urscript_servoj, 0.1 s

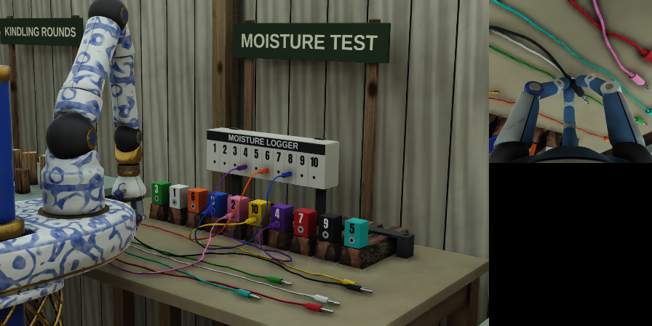R joints -25 30 -1 141 4 10 -72, 326 118 835, 0 0 -100, -4 100 0, 8, tips 0 -10 145, 14 10 146, -9 2 143. Torso joints 564. Base. Camera -921 -1345 1364, 75 64 -18, 65 -76 1
servoj([-0.4326, 0.5164, -0.0186, 2.4526, 0.0718, 0.1670, -1.2652])
rq_move(241)
set_thumb([0.000, -0.010, 0.145])
set_index([0.014, 0.010, 0.146])
set_middle([-0.009, 0.002, 0.143])
set_torso([0.564])
set_base([0.000, 0.000, 0.0000])

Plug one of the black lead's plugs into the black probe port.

servoj([-0.2475, 0.4882, -0.0190, 2.4553, 0.0617, 0.1924, -1.3182])
rq_move(255)
set_thumb([0.000, -0.002, 0.141])
set_index([0.002, 0.001, 0.139])
set_middle([-0.002, 0.001, 0.140])
